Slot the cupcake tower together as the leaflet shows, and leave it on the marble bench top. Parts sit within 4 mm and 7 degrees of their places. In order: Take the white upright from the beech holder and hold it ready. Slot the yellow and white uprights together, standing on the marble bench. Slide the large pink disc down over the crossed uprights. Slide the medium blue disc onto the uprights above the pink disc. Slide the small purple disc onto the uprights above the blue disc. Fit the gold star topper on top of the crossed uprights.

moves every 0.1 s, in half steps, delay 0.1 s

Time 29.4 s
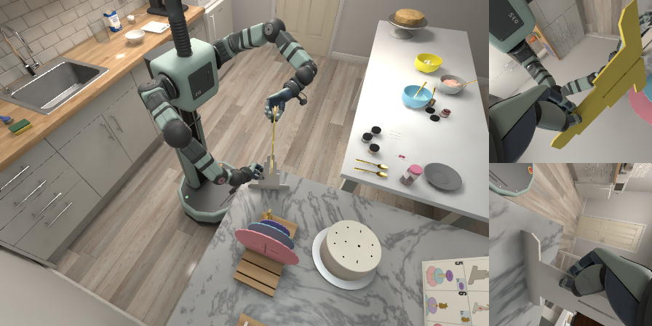C552 R513732412572569503492504600000t511531604i514543605m503543604r489541603e441641392 L523650415485526404597483481000t512467604i518455606m504456604r489459602e527614510

L501566502
L501578502
L501580502
L498576501
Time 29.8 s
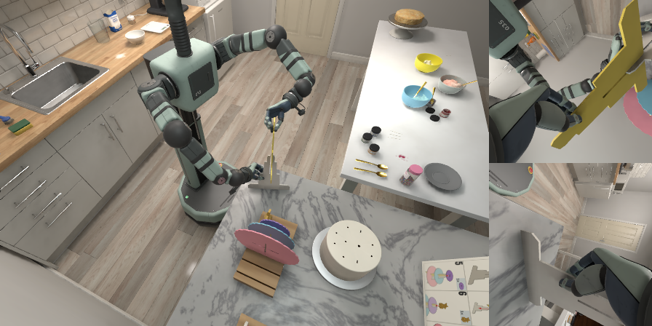C552 R513732411572569503492504600000t511531604i514543605m503543604r489541603e441641392 L523664415485525404597484481000t512467604i518455606m504456604r489459602e528620508

L498566501
L499540502
hold
hold
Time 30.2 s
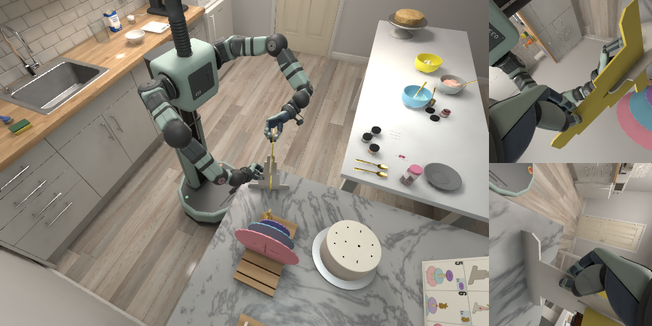C552 R513732411572569503492504600000t511531604i514543605m503543604r489541602e441641392 L523676415485525404597484481000t512467604i518455606m504456604r489459602e530627505

hold
Lt501483493r501504498
hold
hold
L499496502
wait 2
L494502502501500502500
L492508502499500502500
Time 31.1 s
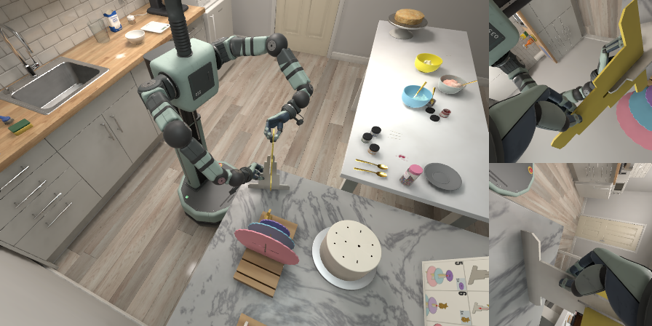C552 R513732411572569503492504600000t511531604i514543605m503543604r489541602e441641392 L523675415485526405597484481000t513467605i518455606m504456604r489459602e530627505

L493514504
L497518503
L499520502
L499520502
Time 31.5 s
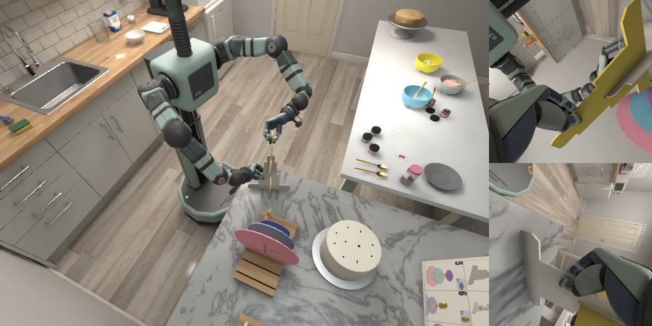C552 R513732411572569502492504600000t511531604i514543605m503543604r489541602e441641392 L523678415485525404597485481000t512468605i518456606m504456604r489459602e530628504

L499518502
L499516502
L499512502
hold
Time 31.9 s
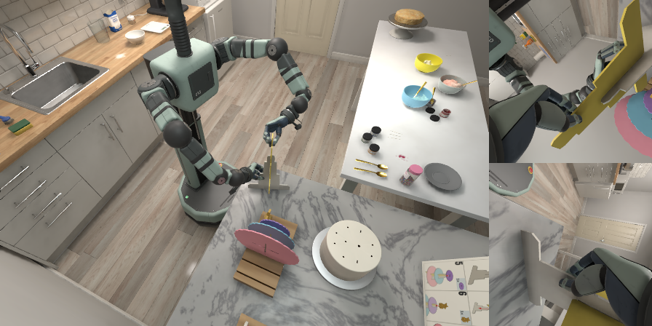C552 R513732411572569503492504600000t511531604i514543605m503543604r489541602e441641392 L523682415485525404597485481000t512468605i518455606m504456604r489459602e530631504

hold
hold
L497534503500498500500
L497570503
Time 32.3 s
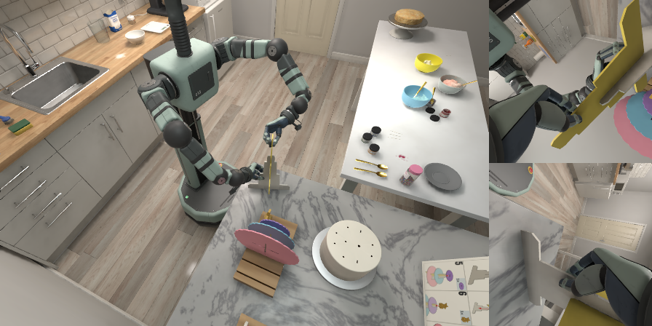C552 R513732411572569503492504600000t511531604i514543605m503543604r489541602e441641392 L523683415485525404597485481000t512468605i518455606m504456604r489459602e530631503

L497588503501498502500
L499586502
L499580502
L499572502
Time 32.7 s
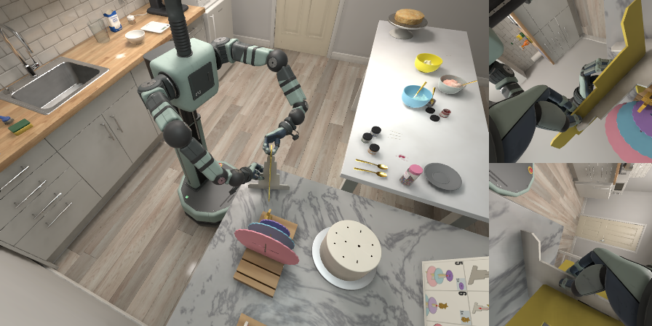C552 R513732411572569503492504600000t511531604i514543605m503543604r489541602e441641392 L522700415486525404597486482000t512468605i518456606m504456604r489459602e531642501

L499556502
L499538502
L499518502
L497506503
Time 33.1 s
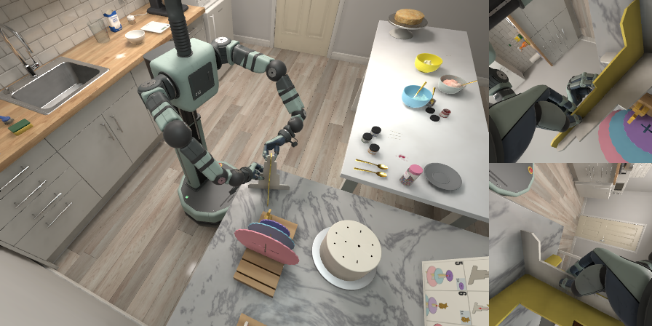C552 R513732412572569503492504600000t511531604i514543605m503543604r489541602e441641392 L522710416486525404597486482000t512468605i518456606m504456604r489459602e531653500

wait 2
Rt503513496i502490496 Lt501486495i499509496m500502499r501503498
Rt501505499i501497499m500499500r500499500 Lt500495499i500503499m500501500r500501499
Rt500499500i499500500m500501500r500501500 Lt500501500i500499500m500499500r500499500
Ri499501500
Rm500501500r500502500 Li500499500m500499500r500499500
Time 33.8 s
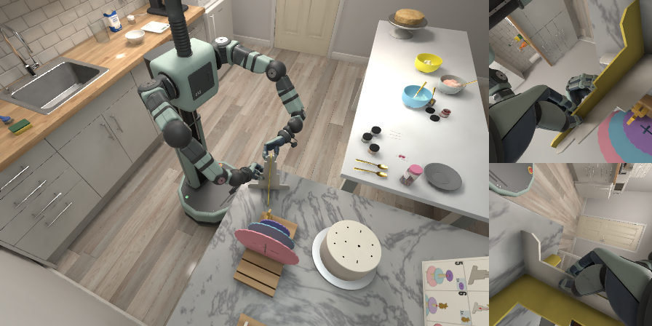C552 R513732412572569503492504600002t511529605i514544606m503543604r489541603e441641392 L522711416486525404597486482002t512470605i518454606m504456604r489458602e531654500

Rt500500499i500501500m500502500 Lt500500499i500499500m500498500r500499500
Rt500497500i499504500m500504500r500504500 Lt500503500i500497500m500497500r500497500
Rt501493500i500511500m500508500r500507500 Lt501507500i500491499m500493500r500493500
Rt501491500i501511500m500509500r500510500 Lt501507500i500491499m500491501r500488500
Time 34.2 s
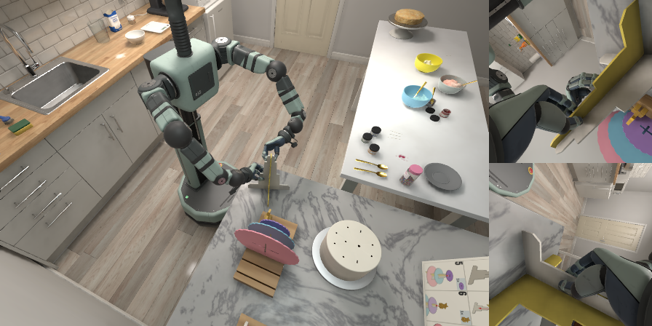C552 R513732411572570503492504600007t511528604i513547606m503546604r489545602e441641392 L522711415486525404597486482006t512471605i518452606m504453604r489456602e531654500

Rt501495500i503508500m500508501r501507499 Lt501504500
Rt501499500m500505501r500508500 Li500498500
Ri502501500 Lr500497500
R494494502i502500500 L498498507r500499500
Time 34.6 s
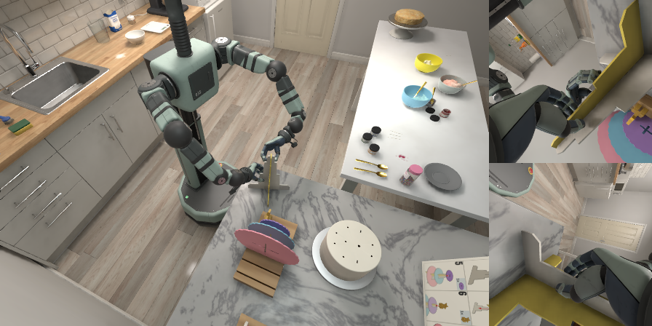C552 R513732412572570503492504600022t512522604i516556606m503556605r490555602e441641392 L522711415486525404597486482019t513477605i518444605m504445605r489445602e531654500

R476478503i501500500r500501500 L500492529
R457458504 L502484554
R448446507 L504480568e521454535
R448446507501502502500e456448492 L502478568e517456535
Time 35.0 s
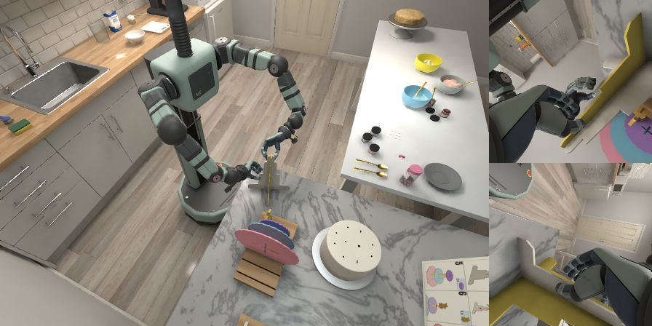C552 R507727412572570503492504600022t512522604i517556606m503556605r490557602e438636391 L523709422486525404597486482019t513477605i518445605m504445605r489444602e532649502

R452452500502508508500 L502474554e508460527
R455462490505514515500 L499468532504500499500
R465466479507524523500 L494444493505502496500
R469478472509534531500 L487430464507502496500
